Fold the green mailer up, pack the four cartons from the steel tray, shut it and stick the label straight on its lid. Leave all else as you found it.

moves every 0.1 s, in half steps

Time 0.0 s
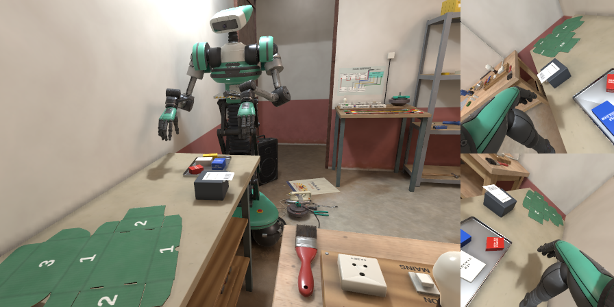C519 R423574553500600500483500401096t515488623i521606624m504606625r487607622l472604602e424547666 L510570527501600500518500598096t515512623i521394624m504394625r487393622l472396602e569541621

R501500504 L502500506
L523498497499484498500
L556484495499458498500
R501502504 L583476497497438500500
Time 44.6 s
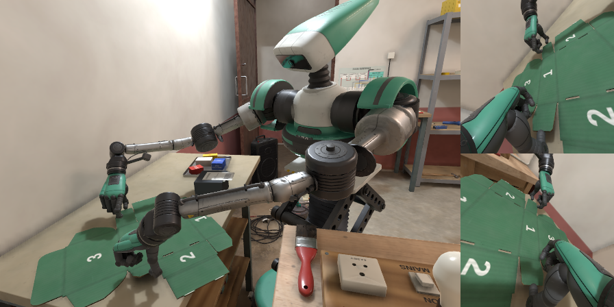C519 R403611431501600494517494402033t515513608i516578607m506543575r490540566l479539560e468566496 L439611369488599499584509446032t514487608i516423607m506456574r490459566l479461560e545553365

R524456456499504498500t504507496 L475456549t505493496
R529468445499512498500 L468466560
R528490441499522498500t503504498i500499500 L462488562503492500500
R523508442499532498500 L460506556503476500500
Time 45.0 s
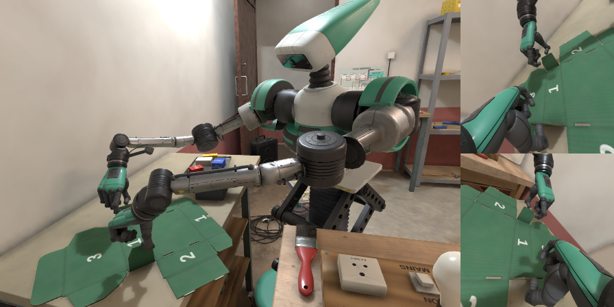C519 R408603421500600493507493400025t519521605i516578607m506543575r490540566l479539560e468567497 L433603379488599500585510449023t517478604i516423607m506456574r490459566l479461560e541549370

R520520444499540498500t500499500 L461520548503462500500t503503500
R517532449499546498500t499497501 L463528541503454500500t502505501
R513528455498548501500t499497501 L469534532502450503500t500506502
R510528467498548501500t498496501 L475528527504452505500t498505501e490504520
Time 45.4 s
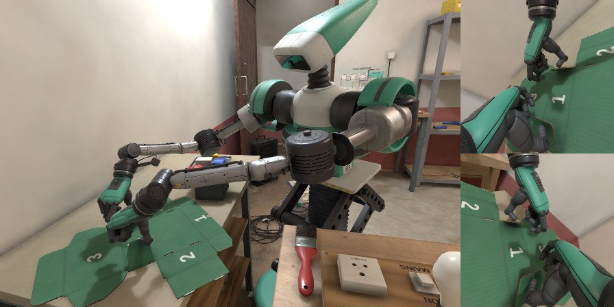C519 R411608411499600494476494403027t518518606i516577607m506543575r490540566l479539560e471573499 L426608386488599498597511478027t519482606i516423607m506456574r490459566l479461560e538549374

R509530478498540501500 L485532517502460503500t498504500e493518523
R503536490498528501500t498497500 L490536507501472502500t498503500e496526521
R499536498498516501500 L494534499500484503500t498503500e498524514
R498532501 L500532497
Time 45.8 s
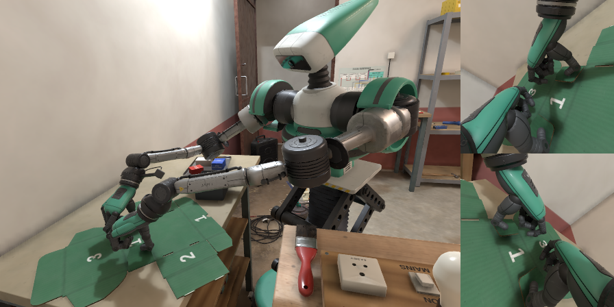C519 R411615409497600493459493409030t516516607i516577607m506543575r490540566l479539560e473576501 L424615387487599497599513495030t517485607i516423607m506456574r490459566l479461560e537553378

R498522501 L502520499500498500500
L503512498
R502482506500494500500 L506484498500506500500t499501499
R504442515502484499500 L515444496500516497500t500501499
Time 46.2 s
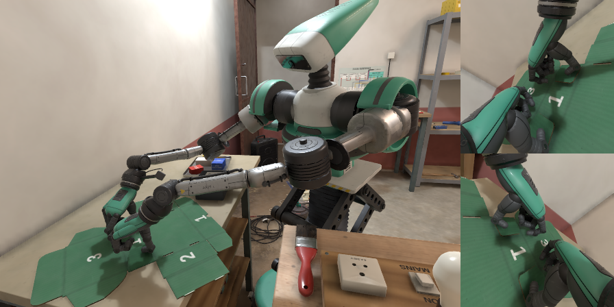C519 R412615410498600493461493408030t516516607i516577607m506543575r490540566l479539560e473577501 L425614387487599497599513493030t515485607i516423607m506456574r490459566l479461560e537554378

R507408530500476500500e482464526 L528412491500524497500t500500499
R514402545500472500500e484462538 L546404490500528497500
R519426568500472500500t501500500 L569428485500528497500t500499500
R524458587500472500500 L589460478502528496500
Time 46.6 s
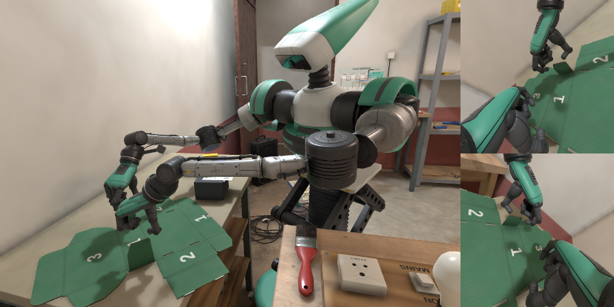C519 R415598421498600493479493403030t516516607i516577607m506543575r490540566l479539560e471571508 L436598385488599499596511475029t515484607i516423607m506456574r490459566l479461560e544547364

R528486602502472499500 L602484472502528496500e580494414
R534496607502472499500 L609496477502528496500
R545500604500472497500 L611500491502528496500
R558504599500472497500 L615506505504528495500
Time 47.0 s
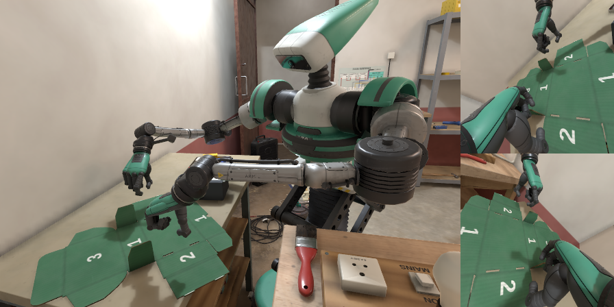C519 R422597441499600493497493400030t516516607i516577607m506543575r490540566l479539560e475568526 L457597382490599501590510458029t515484607i516423607m506456574r490459566l479461560e561547348

R571510592500472497500 L613510519504528495500
R578518586502472499500 L610518529501528494500
R579536573502472499500 L601536533501528494500e562512475
R572560558502472499500 L586560537502530496500e547520486
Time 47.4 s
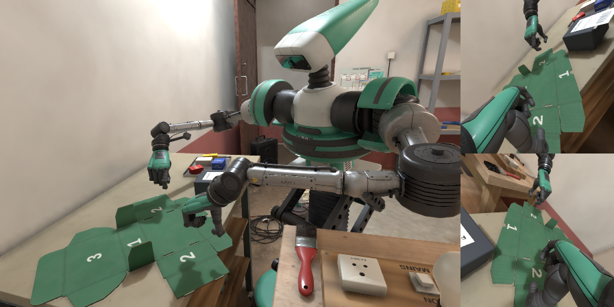C519 R437602457500600493516493402030t516516607i516577607m506543575r490540566l479539560e484560544 L478602387493600503581508442029t515484607i516423607m506456574r490459566l479461560e576550341

R554560537500478497500 L560562529502524496500
R527536519500488497500 L529538515
hold
hold
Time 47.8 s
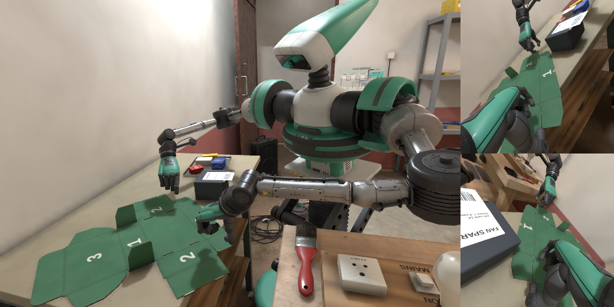C519 R442609461502600493523493403030t516516607i516577607m506543575r490540566l479539560e487557549 L484609390494600504576507435029t515484607i516423607m506456574r490459566l479461560e580553340

hold
R506532501 L500528497
R508562501 L500558497
R508566501 L500570500
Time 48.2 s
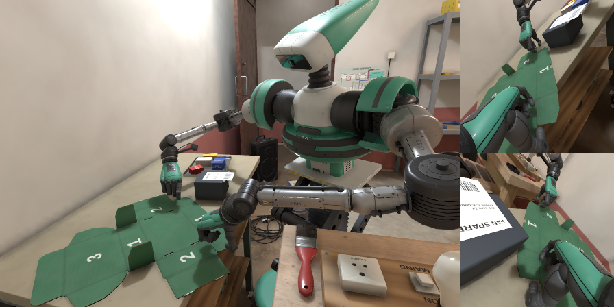C519 R443616461502600493523493403030t516516607i516577607m506543575r490540566l479539560e488560548 L484616390495600504576507435029t515484607i516423607m506456574r490459566l479461560e580555341

R503542498e502514496 L498554504
R507520492 L494530509
R510510487t499500500 L495518514
R511510481 L493514518i499497504
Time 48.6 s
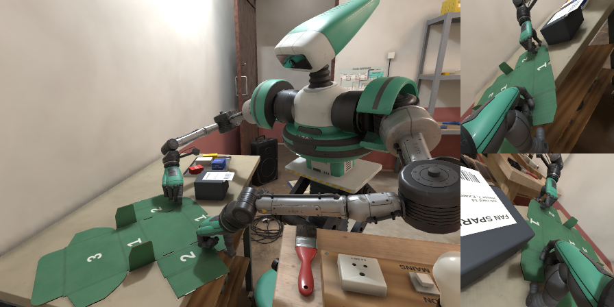C519 R444619460501600494523494403030t515516607i516577607m506543575r490540566l479539560e488562548 L482620392493600505576508436027t515484607i517427604m506456574r490459566l479461560e579558342

R510508480 L492510519i499495505
R509502486 L494498515i498493506
R507496487t501503499 L497486510t501500500i498491506
R506488488t502505499 L498478507i498490505e492484499
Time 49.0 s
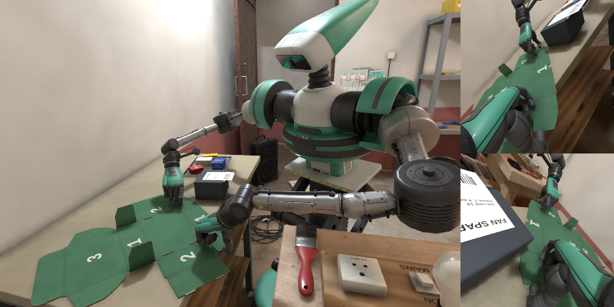C519 R445618458502600494524494403033t514512608i516577607m506543575r490540566l479539560e488562547 L482618393494600505576507435032t514486608i516422609m506456574r490459566l479461560e577558343

R507478487 L496476508t502498499i499493503e492482499
R510470487t503506497 L495468514t501496500i500502500
R513466485t503507497 L493464520t501494499i501507497m500500498r500500498l500500498
R516458475499504498500t503507496 L486456528502498499500i501507497m500500497r500500497
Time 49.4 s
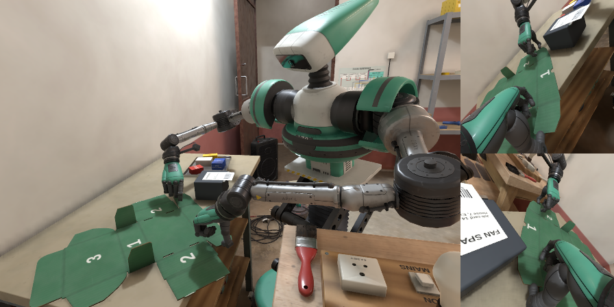C519 R446613457501600494524494403032t515513609i516577607m506543575r490540566l479539560e487560547 L481612394495600504576507435033t512488609i516423608m506456573r490459565l478461559e576555342

R520454464499510498500t503508496 L478452537502492499500m500500497l500500497
R526460452497518500500t503508496 L470458546503482500500t504495498i500498500m500500502r500500502l500500501
R529478443499526498500t503507497 L463474551500474500500t505495498r500500502
R527498439499534498500 L462496552502468499500t505496498
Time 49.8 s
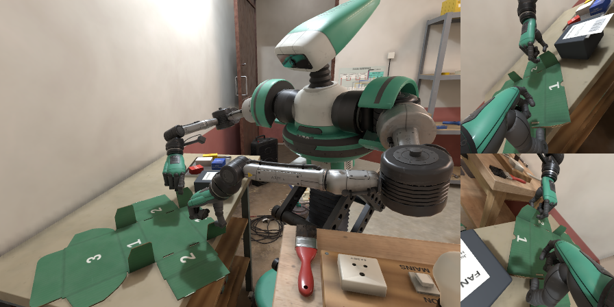C519 R450603448500600494511494401023t517522604i516577607m506543575r490540566l479539560e486557547 L475605402495600503584506446029t516484607i516423608m506456574r490460565l478461559e570551344

R522514440499540498500t502500499 L460506546500462500500r500500501l501500501
R520528447497546500500t499497501 L463512541500456500500t502499499e457502526
R517528449496548501500t499495501 L466520538498452501500t501500500
R514526462496548501500t498495501 L473526531500452503500t500501500
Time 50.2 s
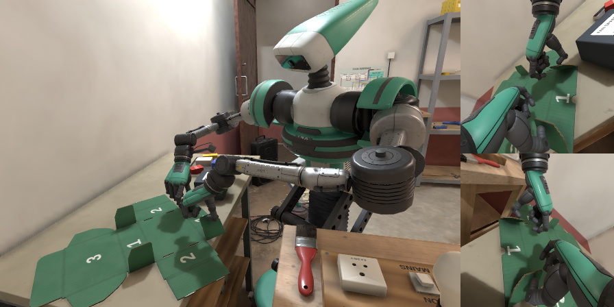C519 R454608438499600494480494402026t518520605i516577607m506543575r490540566l479539560e485562545 L468608410494600501596506473028t518482606i516422608m506456574r490460566l479461560e561552349

R508528471498546501500t498495501 L480530520500454503500
R505534484498534501500 L489534509501464502500t499502500
R500536493498522501500t499497500 L494538502500478500500
R498534501 L499536498500490500500t499502500
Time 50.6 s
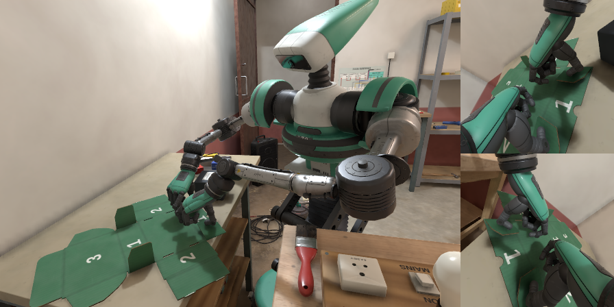C519 R454615435498600493459493409029t516516607i516577607m506543575r490540566l479539560e487569542 L466615412493600500600507494029t517483607i516422608m506456574r490460566l479461560e557558354

R498528504500504500500t499498500 L500528497t499501500
R498516501 L502514499t499501500
R500502500500498500500t500498500 L503502498500502500500t499501500
R498470504503486500500 L502468493500512500500e505474486
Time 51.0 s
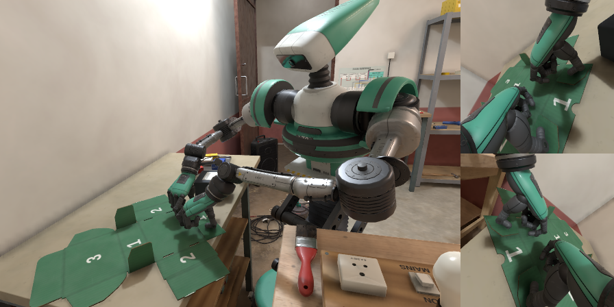C519 R454617435498600494460493409030t515516607i516577607m506543575r490540566l479539560e488570542 L466616412493600501600507494029t516483607i516422608m506456574r490460566l479461560e558560355

R494432505504472499500 L505430486500524500500t499502500e511450474
R484406502503464500500 L509404476500532500500
R475412494504462499500t501501500 L516412462500534500500
R456444476504462499500 L520440437500534500500t501500500
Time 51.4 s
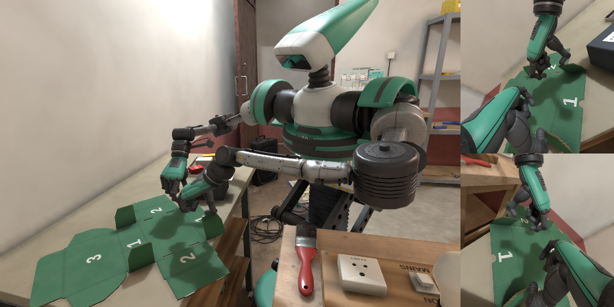C519 R450600435498600496483496402030t516515607i516577607m506543575r490540566l479539560e483564541 L468599406493600501596507473030t515484607i516422608m506456574r490460566l479461560e561550349

R442482457503462498500 L520468417502534499500
R440528451503462498500 L523488405502532499500
R452558456504462499500 L524496403503532500500
R473582471506462501500 L521508406500532500500
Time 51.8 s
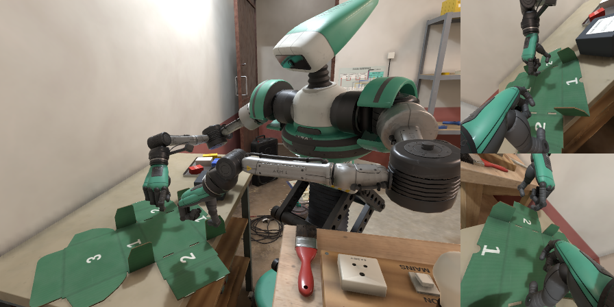C519 R440607426501600499510498400030t516516607i516577607m506543575r490540566l479539560e477573523 L473597387494600504588507452030t516484607i516422608m506456574r490460566l479461560e573548342

R487588483504464502500 L514518406500534500500
R495580494501476502500 L505534411500534500500
R497560500 L497546414500534500500
R500532503 L494554419498534501500e478526514
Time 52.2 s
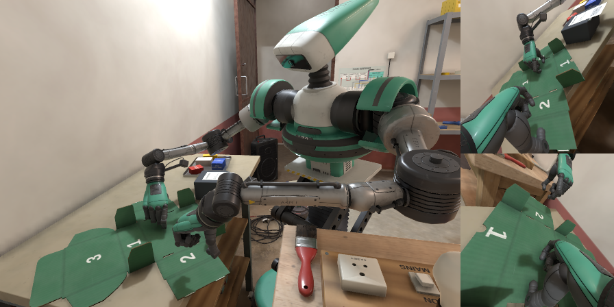C519 R438618425500600499524499403029t517516607i516577607m506543575r490540566l479539560e477577516 L474603372495600505576507436030t516484607i516422608m506456574r490460566l479461560e576553342

Rt499500500 L493552425498532501500e469522519
R501524502502500499500t499499500 L494538449500520500500e477514513
Ri500501501 L494516479
hold
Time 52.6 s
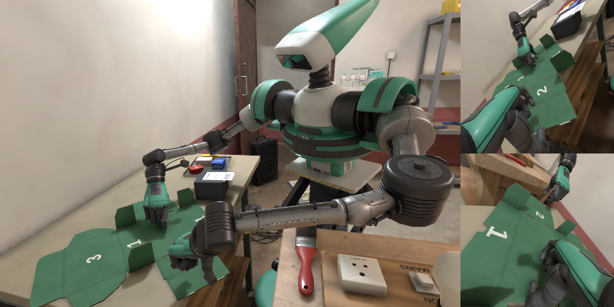C519 R439619425499600500523500403029t517517606i516577607m506543575r490540566l479539560e477577516 L474610362495600506566508425030t516484607i516422608m506456574r490460566l479461560e571556344

hold
Rt499498501
Rt498498501
hold
L494502495
Ri499502502 L492502496
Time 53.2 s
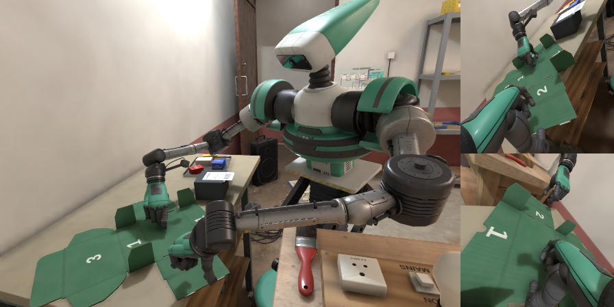C519 R439619425499600500523500403029t516516607i516577607m506543575r490540566l479539560e477577516 L474610361495600506566507425030t516484607i516422608m506456574r490460566l479461560e571556344

L493502498
hold
hold
Ri499503502 L499526498
L499550498
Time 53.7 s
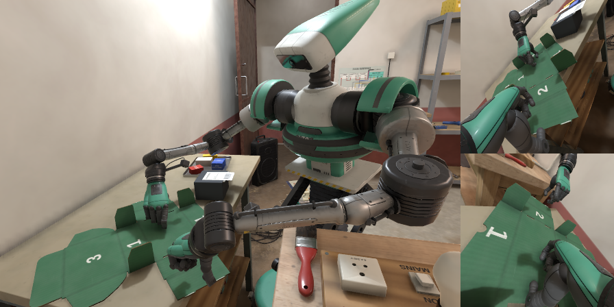C519 R439619425499600500523500403029t516516607i516577607m506543575r490540566l479539560e477577516 L473610361495600506566508425030t516484607i516422608m506456574r490460566l479461560e571556345

L497562502499498498500
L492550506
Ri499504502 L487532515
L486514518
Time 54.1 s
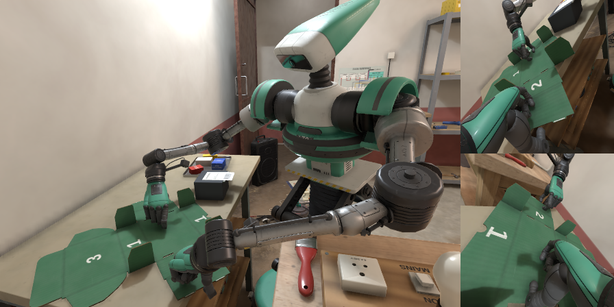C519 R439619425499600499523500403029t516516607i516577607m506543575r490540566l479539560e477577516 L472620362495600505567508426028t516484607i517426605m506456574r490460566l479461560e570561347

L489492519502502499500i499496503
R500524500t497498500 L491466512503502500500i499494504
Ri499505502 L490448513506500505500i499495502e507480490
L486440518509500508500t500497499i500499500
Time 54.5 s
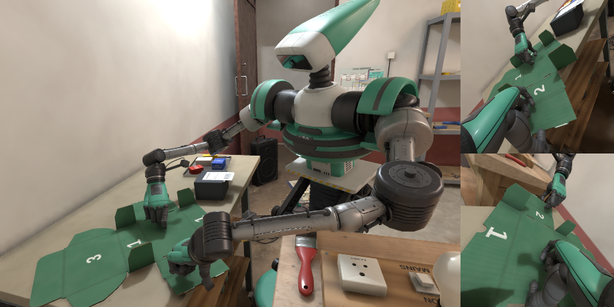C519 R439619425499600500523500403029t516516607i516577607m506543575r490540566l479539560e477577516 L471614364493600507566510426033t516486608i516421608m506456574r490460566l479461560e570559346

L481446527513500510500i500501499
L475452537514500512500
Rt498499500 L470460543517500512500t500496498
L473470541514500512500
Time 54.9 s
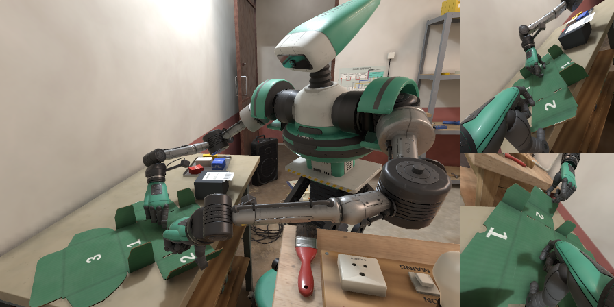C519 R439619425499600500523500403030t515516607i516578607m506543575r490540566l479539560e477577516 L468604370485598516565522428030t516484607i516422607m506456574r490460566l479461560e570558346

Rt499499500i499505502 L496490501504500502500
L521508459491500492500
L533536437483500485500e511484489
Ri499504503 L525562448483500485500t500501500e505494496
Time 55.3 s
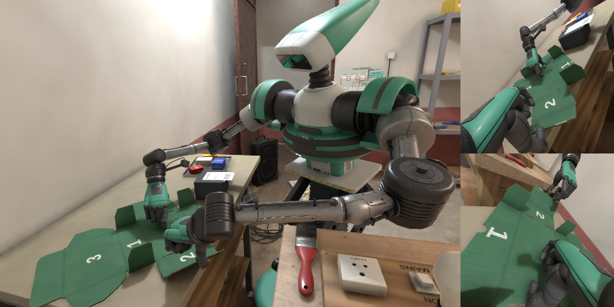C519 R439619425499600499523500403030t515516607i516578607m506543575r490540566l479539560e477577516 L470603367487598514566519427027t516482606i516422607m506456574r490460566l479461560e572557345

L509572476t500502501
Rt499498501 L494564505499500498500
L481532527508500507500
L474500538514500512500t500501500
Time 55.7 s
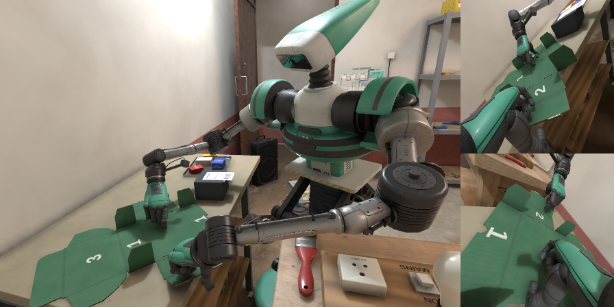C519 R439618425499600499523499403030t516516607i516578608m506543575r490540566l479539560e477577516 L471616365490599510566514426029t516483607i516422607m506456574r490460566l479461560e571561346

L470478540519500515500
Ri499505502 L472472539519500515500
Rt499499500 L477476533517500515500
L481486527513500510500
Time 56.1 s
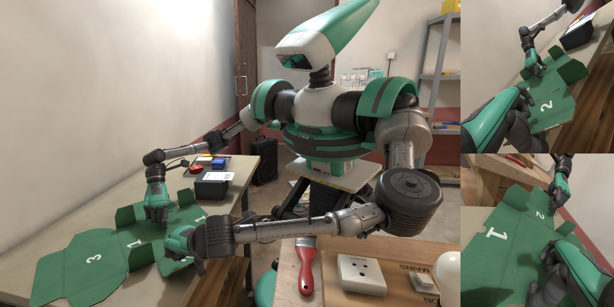C519 R439618425499600499524499403030t516516607i516578608m506543575r490540566l479539560e477577516 L466611373480595522564530429030t516484607i516422607m506456574r490460566l479461560e571564348

L483486521
L485478519e490486497
L481466525492500493500
L476462531482500483500t500499500
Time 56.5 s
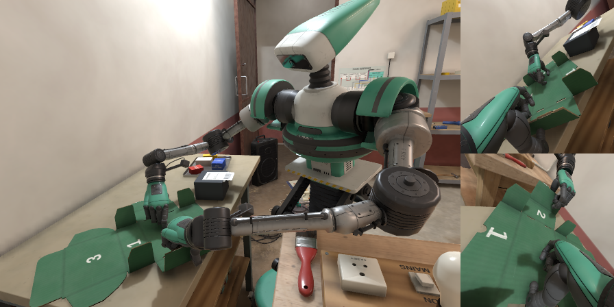C519 R439618425499600499524499403030t516516607i516578607m506543575r490540566l479539560e477577516 L464607376477594525563533430030t516485607i516422607m506456574r490460566l479461560e569562348

L467458546473502475500
Ri499506502 L463464556467502470500
L457474563463500468500t501497499
L457490563463498468500
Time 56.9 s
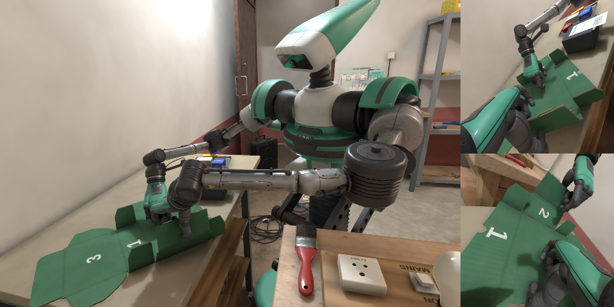C519 R439618425499600499523500403030t516516607i516578607m506543575r490540566l479539560e477577516 L458598386496600503566505425031t515486608i516422607m506456574r490459566l479460559e555549353

L460502556468498472500l499501501
Rt500499500 L465512547473498475500t502497499
L476512528484498482500
L491510504497498492500t501497498
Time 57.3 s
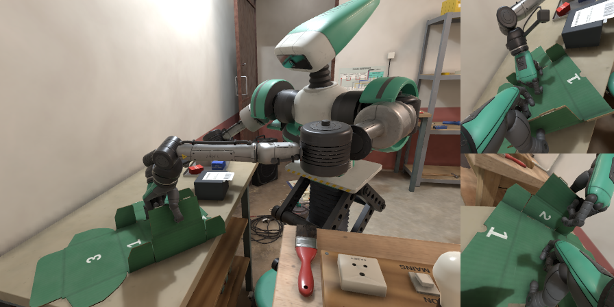C519 R439619425499600499523499403030t516516607i516578607m506543575r490540566l479539560e477577516 L453597396512598484565480427030t515484607i516422607m506456574r490460566l479461558e541543368

Rt500499501 L511508469513498507500l499501503e531506458
L531504441526498521500t501497498
Ri499504503 L540506424540498530500
R500516500 L541506426548498536500t501499499l500501504
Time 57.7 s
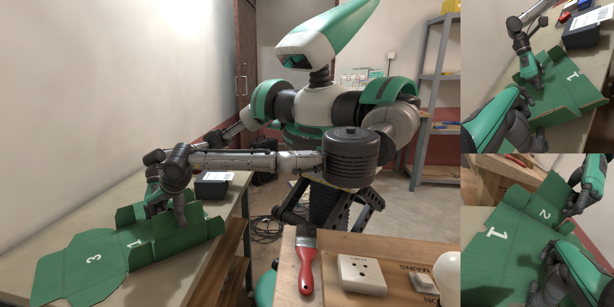C519 R439619425499600499524499403030t516516607i516579607m506543575r490540566l479539560e477577516 L457597388500600498566499425028t516482606i516422607m506456574r490460566l478461559e552546355

R496480501500498497500t500498501 L534494436542498531500
R491440504500496497500 L525472451529498521500t500501500
R477412520497494500500t500499500i500501501 L514434472t499502500l501500499
R468414544497494500500t500501499i501497498 L506410495t499502501e504460489
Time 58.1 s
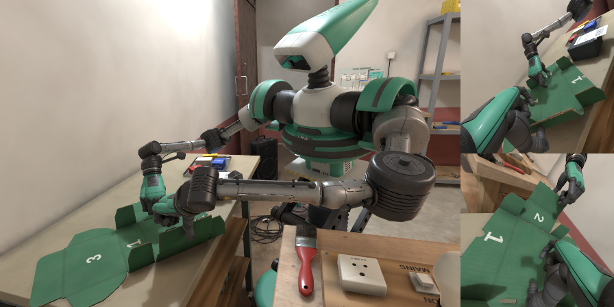C519 R437609426500600499526499404033t516515608i515582610m506543575r490540566l479539560e475574516 L462591378483597518565525428028t517482606i516422607m506456574r490460566l478462562e566554346

R457444568496494498500i501496497 L488414534496498495500
R447472586496492498500 L471440565491496492500l500499499
R442492592498492497500 L460476589490494490500t500501500
R442496592499494498500i500499500 L456498594491494492500
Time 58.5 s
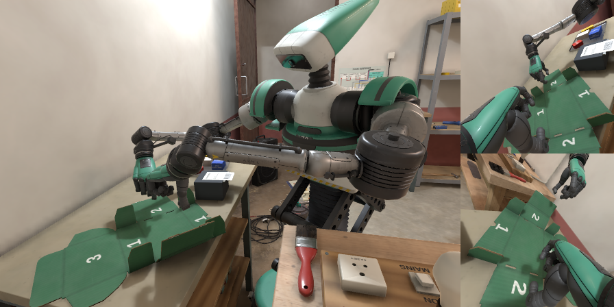C519 R427601441501600496531496405030t516516607i516578607m506543575r490540566l479539560e474569522 L457578389487598514568519429029t516484607i516422607m506456574r490460566l479461560e559544349

R442506589499494498500 L458524593494494492500e443484544
R446518587497492500500 L462544585492492493500
R448540580497492500500 L473572563491492492500
R454552568497494500500 L482590542491494492500
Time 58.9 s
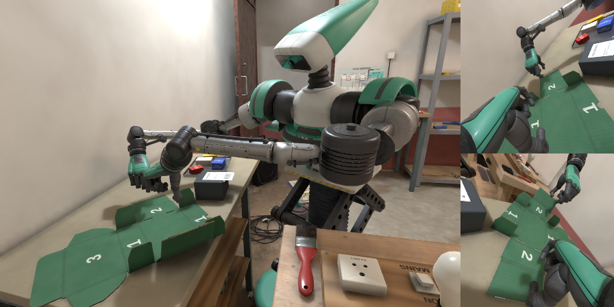C519 R415605459502600494536493407030t516516607i516578607m506543575r490540566l479539560e473567524 L450586406492599508572511431030t516484607i516422607m506456574r490460566l479461560e548543358

R472542539 L490606520492494493500
L494608509492492493500e487534525
R500502500 L499610506492492493500e487534525
L500604503492494493500e486534528
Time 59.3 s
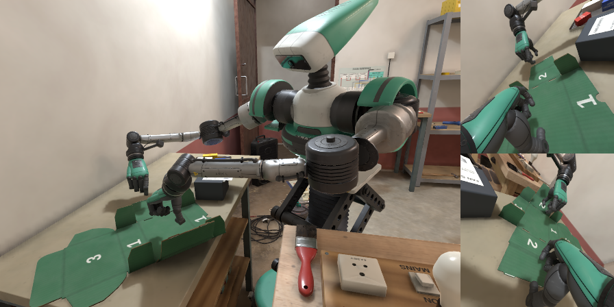C519 R412610463503600493537493407030t516516607i516578607m506543575r490540566l479539560e473567522 L448607408498600502576503435030t516484607i516422607m506456574r490460566l479461560e545550364

L500588503
L498562501497498500500
L500532500
hold
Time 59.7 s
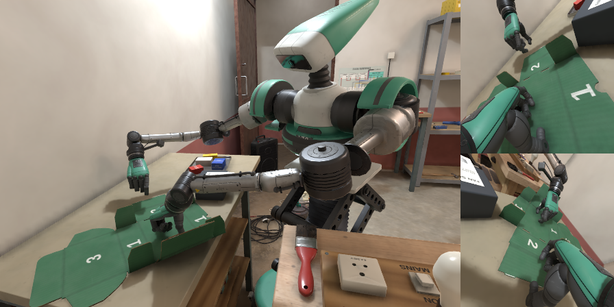C519 R412610464502600493537493407030t516516607i516578607m506543575r490540566l479539560e473567522 L448619408499600500577500436029t516483607i516422607m506456574r490460566l479461560e543555368

hold
hold
hold
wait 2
R494502499 Lt501502501
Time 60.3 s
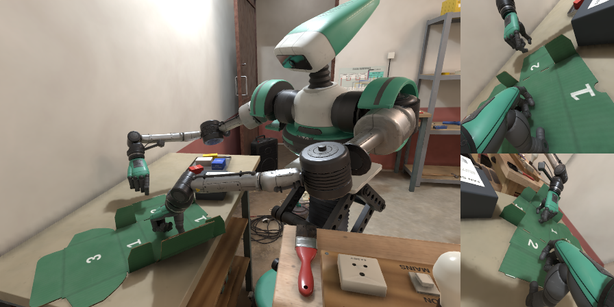C519 R412610464502600493537493407030t516516607i516578607m506543575r490540566l479539560e473568522 L448619408499600500577500436029t516483606i516422607m506456574r490460566l479461560e543555368

R492502499 Li500500501
hold
Li500500501
hold
hold
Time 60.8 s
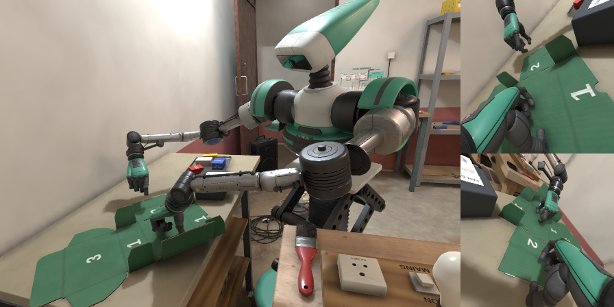C519 R412610464502600493537493407030t516516607i516578607m506543575r490540566l479539560e473567521 L448618409499600499577500436029t516484607i516423607m506456574r490460566l479461560e543555368

R497526500
R497550500
R498556497
R500540493
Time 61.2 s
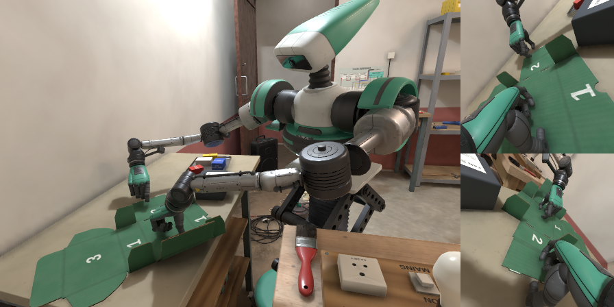C519 R411618463502600493537493407030t516516607i516578607m506543575r490540566l479539560e473569520 L448618409499600499577500436029t516484607i516423607m506456574r490460566l479461560e543555368

R506522485
R511506479 Lt501502501
R508488481499498498500e499494506
R501470489496498498500
